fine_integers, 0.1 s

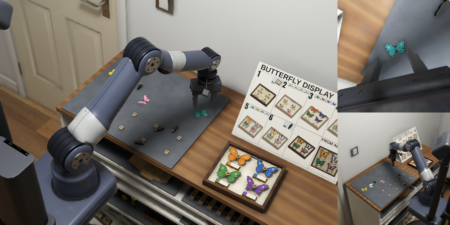R 621 -165 72, 1 0 -100, -72 69 -1, 59. Base. Camera -619 -777 1443, 59 37 -72, 55 -83 3
62054,-16506,7201,-12264,28868,-52,5852,0,0,0

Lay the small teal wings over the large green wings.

62860,-15153,5513,-11749,29025,-1,5852,2,-3,1
